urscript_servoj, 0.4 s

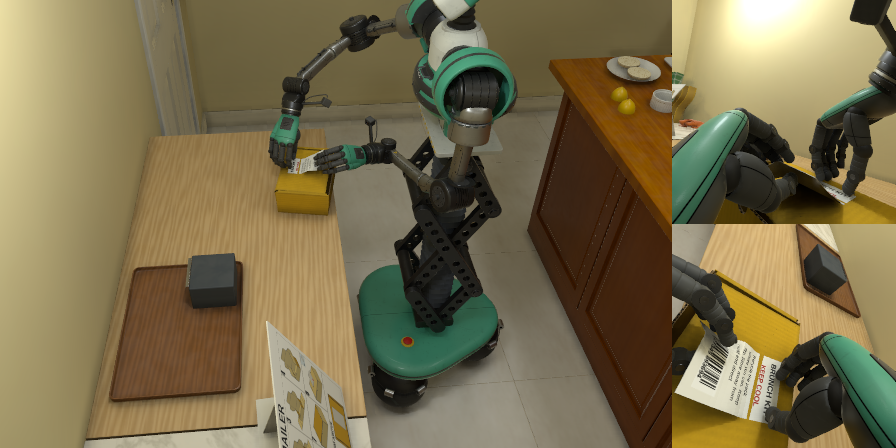R joints 61 38 -78 95 76 -49 -17, 467 -23 972, 1 0 -100, 38 93 0, 31, tips 15 24 124, 21 69 125, 4 70 125, -12 70 122, -27 73 109. L joints 3 10 -67 93 -92 -91 138, 381 5 989, 95 -4 -32, -26 -70 -66, 11, tips 14 -35 123, 21 -60 124, 4 -63 124, -13 -60 122, -27 -62 110. Torso joints 399. Base. Camera 470 1578 2126, -7 -75 -66, -100 8 0
servoj([1.0575, 0.6602, -1.3534, 1.6504, 1.3228, -0.8598, -0.2952]) # right
rq_move(173) # right
set_thumb([0.015, 0.024, 0.124]) # right
set_index([0.021, 0.069, 0.125]) # right
set_middle([0.004, 0.070, 0.125]) # right
set_ring([-0.012, 0.070, 0.122]) # right
set_little([-0.027, 0.073, 0.109]) # right
servoj([0.0586, 0.1819, -1.1774, 1.6234, -1.6002, -1.5853, 2.4166]) # left
rq_move(225) # left
set_thumb([0.014, -0.035, 0.123]) # left
set_index([0.021, -0.060, 0.124]) # left
set_middle([0.004, -0.063, 0.124]) # left
set_ring([-0.013, -0.060, 0.122]) # left
set_little([-0.027, -0.062, 0.110]) # left
set_torso([0.399])
set_base([0.000, 0.000, 0.0000])

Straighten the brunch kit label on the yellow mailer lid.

servoj([1.0502, 0.6577, -1.3561, 1.6422, 1.3229, -0.8505, -0.3028]) # right
rq_move(176) # right
set_thumb([0.016, 0.025, 0.124]) # right
set_index([0.021, 0.070, 0.126]) # right
set_ring([-0.012, 0.070, 0.121]) # right
servoj([0.0353, 0.1982, -1.1906, 1.6504, -1.6161, -1.6023, 2.4131]) # left
rq_move(196) # left
set_thumb([0.016, -0.029, 0.124]) # left
set_index([0.021, -0.066, 0.125]) # left
set_middle([0.004, -0.067, 0.126]) # left
set_ring([-0.013, -0.068, 0.121]) # left
set_little([-0.027, -0.070, 0.110]) # left
